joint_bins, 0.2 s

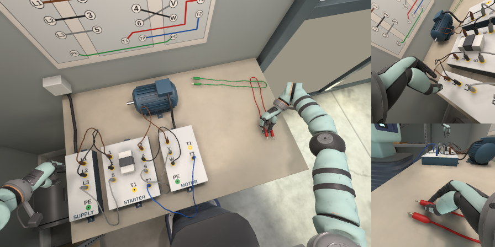R joints 76 54 -107 31 -68 135 46, 451 -379 17, -70 12 -71, 17 99 0, 1, tips 14 29 104, 13 48 105, 6 37 54. L joints 25 110 -22 106 133 -52 -6, 460 418 178, 0 0 -100, -88 48 0, 10, tips 13 -23 104, 13 -55 106, 6 -37 62. Torso joints 231. Base. Camera 331 86 781, 30 -14 -94, -27 -96 6

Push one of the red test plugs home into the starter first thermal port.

137 141 131 150 130 119 142 0 127 121 133 126 135 134 128 128 128 128 128 128 128 128 128 128 32 128 128 128 128 128 128 128 128 128 128 128 128 128
